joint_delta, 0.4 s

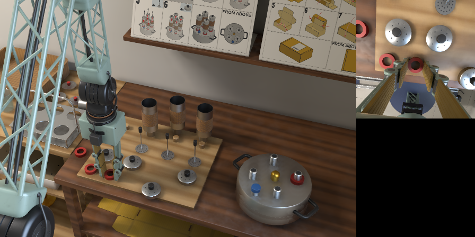R joints -5 35 142 1 3 3, 509 40 40, 0 0 -100, 0 -100 0, 41. Torso joints 72. Camera -392 -537 1145, 72 27 -64, 34 -94 0

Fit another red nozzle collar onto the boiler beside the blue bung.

R524463495496542486488
